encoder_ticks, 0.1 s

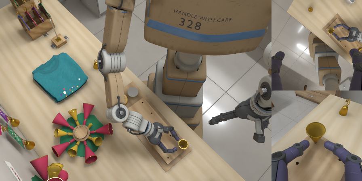R joints 23 11 -28 53 -57 -7 83, 382 -36 68, 15 80 -57, 98 -19 0, 28, tips 0 -23 146, 0 22 146. L joints 124 2 -110 83 -76 36 -101, 400 92 426, 0 0 -100, 0 -100 0, 126, tips 0 75 146, 0 -74 147. Torso joints 633. Base. Camera 658 -201 1130, -43 -2 -90, -9 100 2
2313,2175,1724,2646,1400,1972,2989,28,0,-23,146,0,22,146,3460,2071,798,2989,1179,2455,899,126,0,75,146,0,-74,147,633,0,0,2048

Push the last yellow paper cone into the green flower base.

2315,2172,1722,2639,1403,1973,2987,29,0,-23,146,0,23,146,3460,2071,798,2989,1179,2455,899,126,0,75,146,0,-74,147,633,0,0,2048
